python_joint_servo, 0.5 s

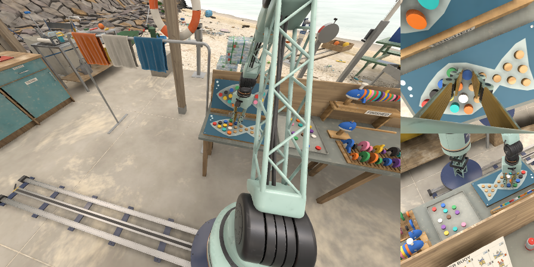R joints 37 47 106 0 27 34, 635 -453 45, 0 0 -100, -95 -32 0, 30. Torso joints 163. Base. Camera 49 174 772, 60 -32 -73, -46 -89 0
arm.servo_j([0.644, 0.819, 1.857, 0.006, 0.465, 0.596])
arm.gripper.move(0.030)
torso.move(0.163)
base.move(0.000, 0.000, 0.000)

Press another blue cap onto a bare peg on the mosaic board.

arm.servo_j([0.644, 0.834, 1.854, 0.006, 0.456, 0.596])
arm.gripper.move(0.000)
